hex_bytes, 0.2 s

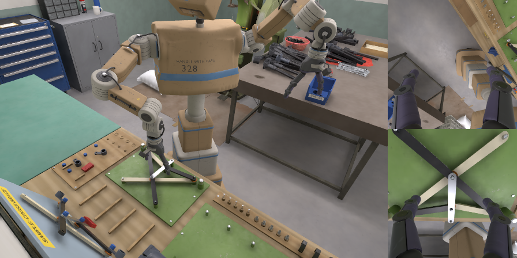R -145 808 771, 0 100 2, -78 -1 62, 122, tips 0 -70 147, 0 68 148. L 437 455 828, 0 100 0, -97 0 -24, 126, tips 0 75 146, 0 -74 147. Base. Camera 900, 2 61 79, 100 -3 0

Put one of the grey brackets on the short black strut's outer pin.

8028057FA800800800000800800800800800800800800800800800800000800800800800800800800800800
